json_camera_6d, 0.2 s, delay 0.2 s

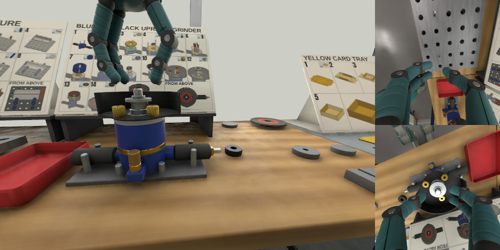R -79 -80 210, -3 96 28, -98 -9 19, 45, tips 0 -31 145, 12 30 147, -12 30 146. L -479 -81 114, 0 96 28, 7 -28 96, 19, tips 0 19 145, 12 -18 146, -12 -18 147. Base. Head -6 16. Camera 148, 0 -96 -27
{"right": {"position": [-0.079, -0.080, 0.210], "rotation": [-0.205, 0.272, -0.940, -0.978, -0.086, 0.188], "gripper": 0.045, "thumb": [0.000, -0.031, 0.145], "index": [0.012, 0.030, 0.147], "middle": [-0.012, 0.030, 0.146]}, "left": {"position": [-0.479, -0.081, 0.114], "rotation": [-0.998, -0.019, 0.064, 0.066, -0.275, 0.959], "gripper": 0.019, "thumb": [0.000, 0.019, 0.145], "index": [0.012, -0.018, 0.146], "middle": [-0.012, -0.018, 0.147]}, "base": [0.000, 0.000, 0.000], "head": [-0.107, 0.276]}

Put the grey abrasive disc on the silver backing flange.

{"right": {"position": [-0.060, -0.111, 0.212], "rotation": [-0.200, 0.276, -0.940, -0.979, -0.085, 0.183], "gripper": 0.087, "thumb": [0.000, -0.056, 0.146], "index": [0.012, 0.056, 0.147], "middle": [-0.012, 0.056, 0.146]}, "left": {"position": [-0.479, -0.081, 0.114], "rotation": [-0.998, -0.019, 0.064, 0.066, -0.275, 0.959], "gripper": 0.019, "thumb": [0.000, 0.020, 0.145], "index": [0.012, -0.019, 0.146], "middle": [-0.012, -0.018, 0.147]}, "base": [0.000, 0.000, 0.000], "head": [-0.108, 0.276]}
